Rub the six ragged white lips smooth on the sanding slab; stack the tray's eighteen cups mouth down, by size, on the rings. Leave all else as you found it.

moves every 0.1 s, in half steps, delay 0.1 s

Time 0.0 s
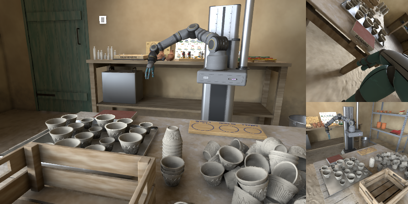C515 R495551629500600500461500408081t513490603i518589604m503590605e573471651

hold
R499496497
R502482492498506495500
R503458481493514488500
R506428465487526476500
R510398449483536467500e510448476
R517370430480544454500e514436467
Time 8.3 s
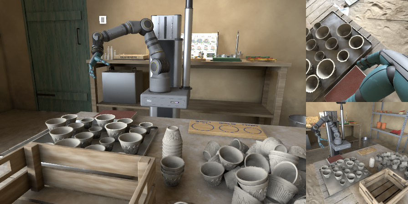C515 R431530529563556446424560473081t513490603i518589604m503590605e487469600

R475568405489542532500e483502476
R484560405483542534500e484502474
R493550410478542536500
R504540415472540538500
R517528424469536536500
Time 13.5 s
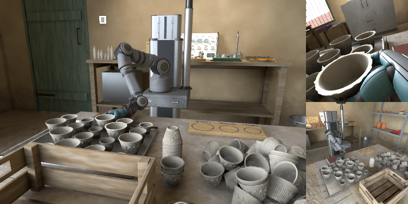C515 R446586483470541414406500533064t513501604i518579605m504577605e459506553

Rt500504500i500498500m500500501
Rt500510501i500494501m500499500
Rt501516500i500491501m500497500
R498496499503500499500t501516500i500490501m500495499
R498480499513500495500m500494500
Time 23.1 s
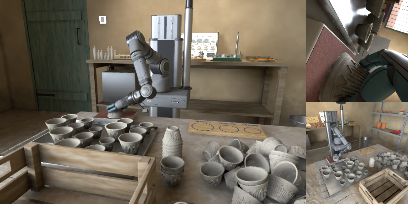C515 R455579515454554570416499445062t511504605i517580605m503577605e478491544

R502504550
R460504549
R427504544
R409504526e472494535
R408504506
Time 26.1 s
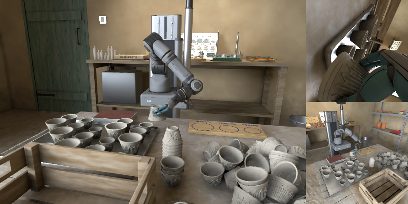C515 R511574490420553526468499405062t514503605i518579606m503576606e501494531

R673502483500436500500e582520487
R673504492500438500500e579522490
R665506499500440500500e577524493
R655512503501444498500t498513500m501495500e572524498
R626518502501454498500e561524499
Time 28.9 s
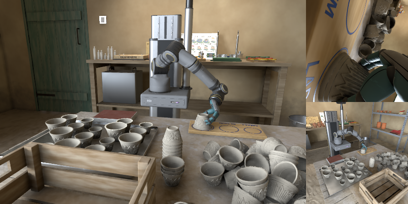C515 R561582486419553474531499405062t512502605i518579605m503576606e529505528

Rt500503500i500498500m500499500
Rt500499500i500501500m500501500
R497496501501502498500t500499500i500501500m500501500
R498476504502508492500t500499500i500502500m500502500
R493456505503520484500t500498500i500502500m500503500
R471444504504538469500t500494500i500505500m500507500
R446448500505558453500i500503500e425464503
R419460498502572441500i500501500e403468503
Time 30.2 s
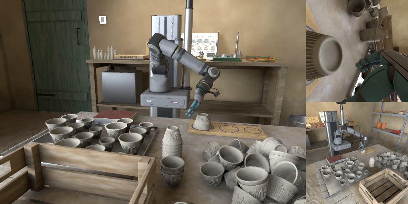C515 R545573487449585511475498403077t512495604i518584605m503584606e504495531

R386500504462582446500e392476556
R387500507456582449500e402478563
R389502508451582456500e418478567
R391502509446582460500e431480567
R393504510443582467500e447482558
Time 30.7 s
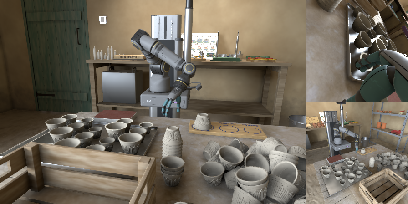C515 R522573488497600501423499437077t512495604i518584605m503584606e483489542

R395504510437582474500e458488549
R396506511436582482500
R397508509432582489500
R400508509432582498500
R403508508431582504500e495528473
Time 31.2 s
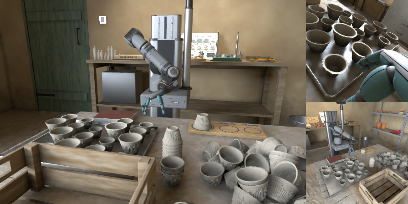C515 R501574488504591458401499489077t512495604i518584605m503584606e475487551

R407508508434582512500e499544457
R411510505437578518500e502556447
R423514502447568521500
R439514501459554520500
R462510501473536514500
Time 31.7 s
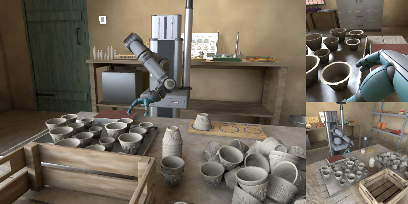C515 R481575488467564431410500543077t512495604i518584605m503584606e474495544

hold
hold
R497500501499502502500
hold
hold
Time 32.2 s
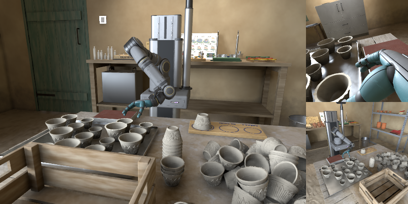C515 R476576488452553430418500557077t512495604i518584605m503584606e475500540

R487520485t500505500i500495500m500496500
R479540470
R469552458t500502500i500498500m500501500
R468550455t500505501i500498501m500499500
R471540459t501500500i500499500m500498500
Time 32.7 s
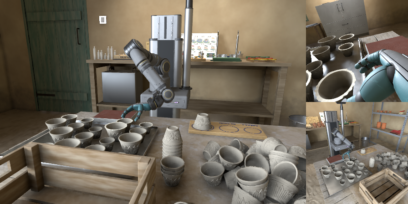C515 R473581485452553430418500557069t512499605i518580605m503581606e475503538

R475532465t500504500i500497500m500499499
R483518476t500508500i500495500m500498500
Rt500498500i500501500m500499500
hold
hold
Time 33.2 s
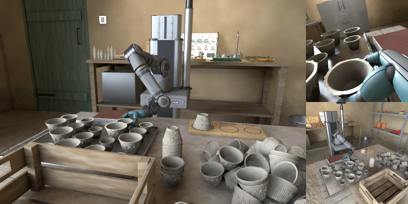C515 R469587478452553430418500557061t513504605i518576606m503580605e476508535

hold
hold
hold
R500500500
R502500501
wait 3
Rt500501500i500499500m500497500
Rt500503500i500497500m500495500
hold
Rt500503500i500497500m500495500
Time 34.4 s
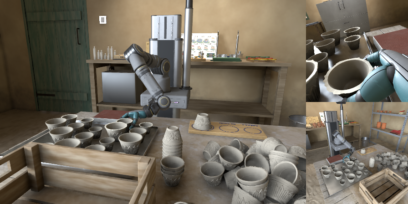C515 R469587478452553430418500557063t513501605i518577606m503576605e476508535

Rt500503500i500497500m500495500
Rm500495500
Rt500503500i500497500m500495500
Ri500497500m500495500
Rt500503500m500495500
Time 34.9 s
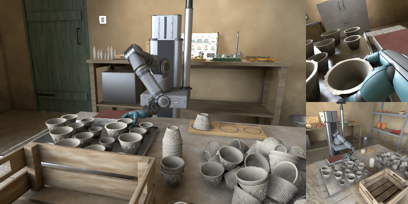C515 R469587478452553430418500557054t513505605i518573606m504569606e476508535

Rt500498500i500497500m500499500
Rm500501500
Ri500497500
Ri500501500m500499500
Rt500505500i500498499m500497499
Rt500511500i500495499m500495499
Rt501514500i500492500m500495499
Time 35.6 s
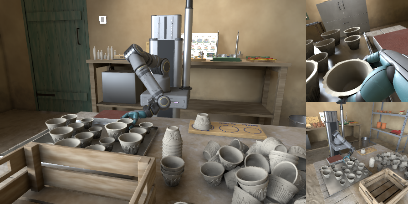C515 R469587478452553430418500557053t513503605i518570606m504567605e476508535

R500496500503500499500i500493500
R498480499512496493500t501513499i500491499m500493499
R497464496527490482500e481456535
R494460495549482468500e473444551
R493468492569476460500i499493499m500495499e469450554
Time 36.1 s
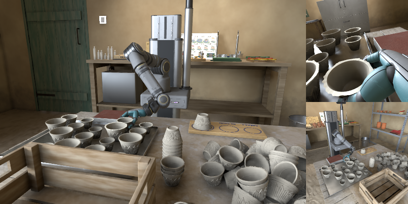C515 R469585478455558432417500555049t513505605i518568605m503565605e475506537

R492480489583470454500e474466543
R494486486592468454500e482490522
R495492484595468456500e493516496
R496496485595468460500e508538470
R498502486590470466500e520552454
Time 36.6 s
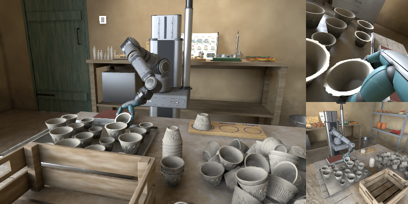C515 R469582477486595471408499539049t513505605i517568605m503565605e470500544

R497510487579472472500
R498518490561478481500
R498524495541486489500
R499520497522492495500
hold
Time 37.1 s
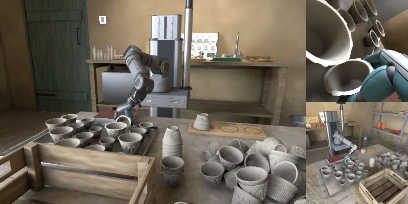C515 R469584476505598521403500522049t513505605i517568605m503565605e475510535

hold
Rt499513499
hold
hold
Rt500507500i500496500m500497499
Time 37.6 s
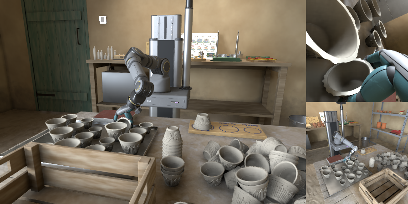C515 R469586477505597525402500521049t513505605i517568605m503565605e476512533

Rt501500500i500501500m500499500
Rt501499500m500501500
R500500500497500501500t500499500i500502500m500502500
R501498503483500503500t500498500i500502500m500503500
R502498505463500506500t500497500i500503500m500503500
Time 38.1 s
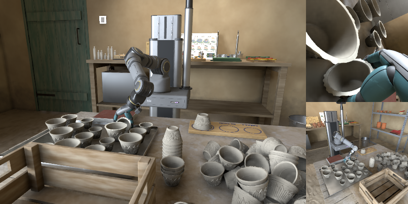C515 R469586476505597525402500521052t513503604i517570605m503567605e476512534

R503496508440500513500t500494500i500508500m500511500
R504496511422500517500t500496500i500507500
R505500512410500520500t500499500e465438565
R506502514405500520500t500502500e474452556
R508506515406500518500e481472539
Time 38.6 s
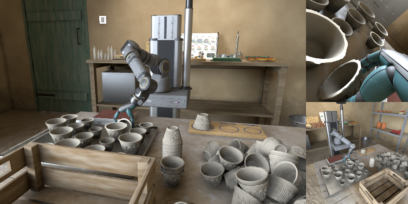C515 R468586476495599485402498521067t513498604i517578605m503578605e470502543

R509508513409500517500e486494520
R509510509419498516500
R508508506432498511500
R505504503454498507500
hold
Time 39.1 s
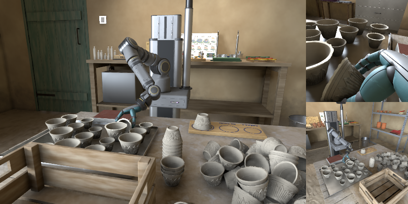C515 R469586477485572433402499521066t513500604i517578605m503578605e467500547

R500500500490500502500
R500500500
hold
hold
Rt500506500i500494500m501495500
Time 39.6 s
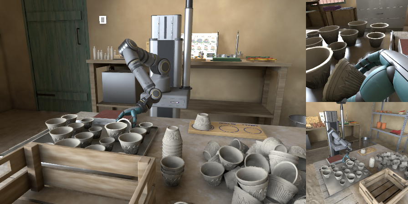C515 R470586477484564425402500521066t513500604i517578605m503578605e466502547

hold
Rt500506500i500494500m500495500
Rt499505500i500494500m500495500
Rt499505500i500494500m500495500
Rt499500500i501500500m500495500
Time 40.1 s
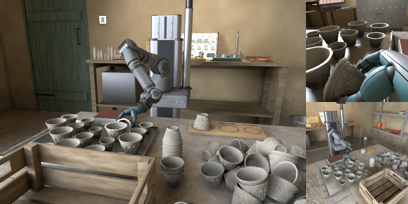C515 R470586477484564425402500521053t513506604i517571605m503571605e466502547

Rm500495500
Rm500495500
Rt500502500i500499500m500500499
Rt501508500i499495500m500499499
Rt501514499i499492500m500498499
Rt501515499i500491500m500496500
R499484502504498500500m500495499
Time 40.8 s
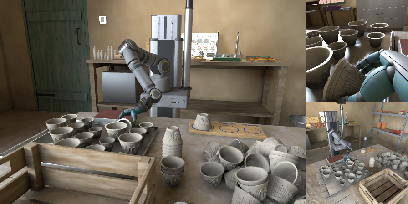C515 R470586477484564425402500521049t513507604i518570605m503568605e466502547

R496454507510496498500t501514499i500489499m500494499
R492428521529490494500e509420563
R486420538555480493500e517398587
R483430552578470492500e526400593
R482450560592464494500e529420577
